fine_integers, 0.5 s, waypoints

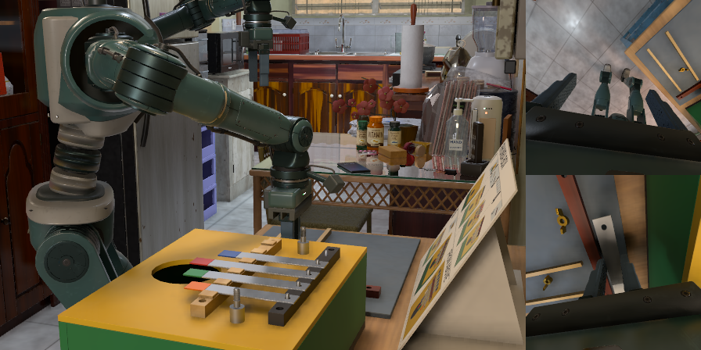R 336 -390 93, 0 0 -100, -52 -85 0, 23. L 395 133 349, 0 0 -100, 0 -100 0, 110. Base. Camera 36 -1523 498, 21 95 -22, 98 -22 -1
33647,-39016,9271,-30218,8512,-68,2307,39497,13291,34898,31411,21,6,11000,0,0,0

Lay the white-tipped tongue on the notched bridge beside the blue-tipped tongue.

31878,-46131,21097,-30189,8788,-28,1504,39493,13290,34894,31412,21,11,11000,-1,0,2
